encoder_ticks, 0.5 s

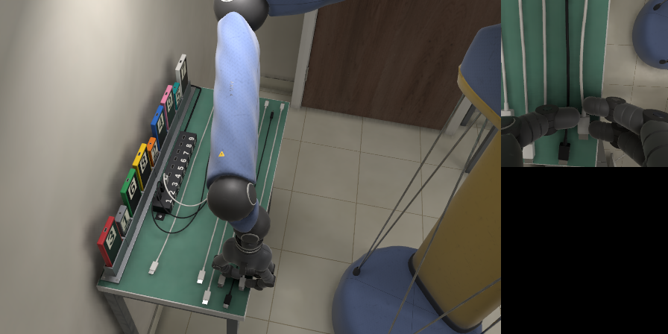R joints 62 30 -95 94 -72 -27 8, 668 -108 809, 2 -2 -100, -80 60 -3, 6, tips 0 -17 158, 15 7 160, -15 16 160. Torso joints 928. Base. Camera 896 324 1889, -28 -54 -79, -91 41 4
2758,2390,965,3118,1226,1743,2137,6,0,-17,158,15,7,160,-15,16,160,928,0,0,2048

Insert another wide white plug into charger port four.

2804,2393,928,3149,1228,1772,2174,0,0,-14,157,15,4,159,-15,13,159,928,0,0,2048
